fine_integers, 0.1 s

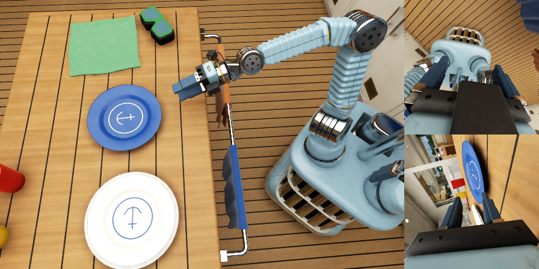R 407 -633 76, 82 -49 -30, -25 17 -95, 40. L 309 -49 165, 0 0 -100, 0 -100 0, 94. Camera 675 -334 722, -30 -23 -93, -65 76 2
40651,-63258,7592,-10371,18742,-13571,4046,30877,-4941,16465,-31415,-10,24,9400

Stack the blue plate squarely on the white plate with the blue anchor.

41106,-63557,6939,-10569,18263,-13783,4046,30875,-4930,16467,-31416,-13,9,9400
